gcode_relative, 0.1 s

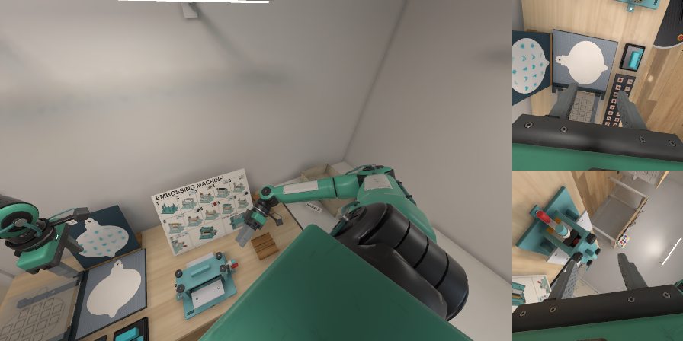R 404 -251 189, -13 90 -41, -67 22 71, 60. L 608 157 333, 0 0 -100, -95 31 0, 59. Base. Camera 117 -60 844, 54 -52 -66, -69 -73 0

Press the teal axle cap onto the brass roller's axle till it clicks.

M2
